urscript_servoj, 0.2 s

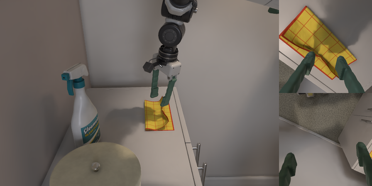R joints 163 -4 -91 93 -84 41 -171, 431 52 1172, 0 0 -100, 0 100 0, 124. L joints -37 138 47 96 -56 3 54, 633 398 872, 17 5 -98, 98 2 17, 44. Torso joints 393. Camera 40 877 1298, 74 -49 -47, -56 -82 -3
servoj([2.8414, -0.0668, -1.5849, 1.6176, -1.4579, 0.7129, -2.9921]) # right
rq_move(0) # right
servoj([-0.6486, 2.4168, 0.8171, 1.6811, -0.9798, 0.0543, 0.9452]) # left
rq_move(165) # left
set_torso([0.393])

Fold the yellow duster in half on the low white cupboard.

servoj([2.8413, -0.0659, -1.5850, 1.6179, -1.4581, 0.7131, -2.9925]) # right
servoj([-0.6375, 2.4525, 0.7658, 1.5899, -0.9550, 0.1879, 0.6416]) # left
rq_move(96) # left
